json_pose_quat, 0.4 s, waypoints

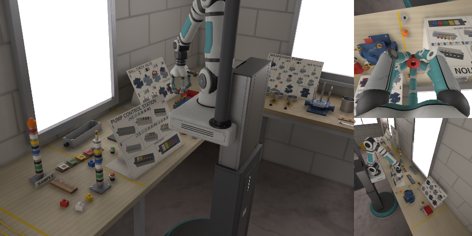R 347 -205 1061, 0 -1 -100, 87 49 -1, 25, tips 0 -20 146, 20 -6 146, 12 17 146, -11 17 146, -18 -6 146. Base. Camera -506 1332 1744, 44 -79 -43, -86 -51 4
{"arm": {"position": [0.347, -0.205, 1.061], "rotation": [0.000, 0.504, 0.863, -0.003], "gripper": 0.025, "thumb": [0.000, -0.020, 0.146], "index": [0.020, -0.006, 0.146], "middle": [0.012, 0.017, 0.146], "ring": [-0.011, 0.017, 0.146], "little": [-0.018, -0.006, 0.146]}, "base": [0.000, 0.000, 0.000]}

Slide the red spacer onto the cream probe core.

{"arm": {"position": [0.360, -0.050, 1.088], "rotation": [-0.001, 0.445, 0.896, 0.000], "gripper": 0.010, "thumb": [0.000, -0.004, 0.138], "index": [-0.001, 0.000, 0.134], "middle": [0.000, -0.003, 0.132], "ring": [0.001, -0.002, 0.133], "little": [0.002, 0.003, 0.133]}}
